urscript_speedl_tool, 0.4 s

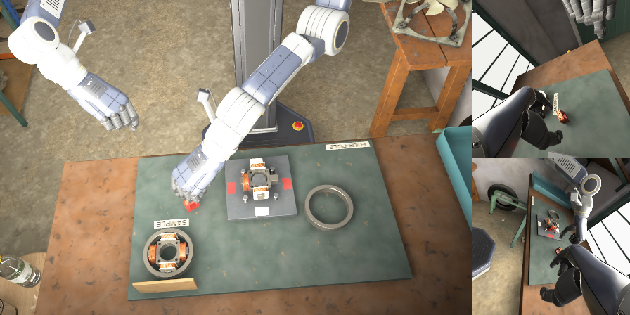R -289 686 525, 0 100 0, 90 0 -44, 27, tips 15 18 124, 14 76 125, 6 44 74, -10 40 66, -22 40 59. L -122 747 385, 0 100 1, 86 -1 51, 29, tips 15 -17 124, 15 -78 125, 6 -44 74, -10 -40 66, -21 -39 59. Camera 1644, -4 85 52, 100 4 0

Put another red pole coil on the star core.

speedl(in_tool([0.000, 0.000, 0.000, 0.00, 0.00, 0.00]), a=5) # right
rq_move(184) # right
set_thumb([0.000, 0.000, 0.000]) # right
set_index([0.000, 0.000, 0.000]) # right
set_middle([0.000, 0.000, 0.000]) # right
set_ring([0.000, 0.000, 0.000]) # right
set_little([0.000, 0.000, 0.000]) # right
speedl(in_tool([0.004, -0.041, 0.024, -0.01, -0.01, -0.12]), a=5) # left
rq_move(177) # left
set_thumb([0.000, 0.000, 0.000]) # left
set_index([0.000, 0.000, 0.000]) # left
set_middle([0.000, 0.000, 0.000]) # left
set_ring([0.000, 0.000, 0.000]) # left
set_little([0.000, 0.000, 0.000]) # left
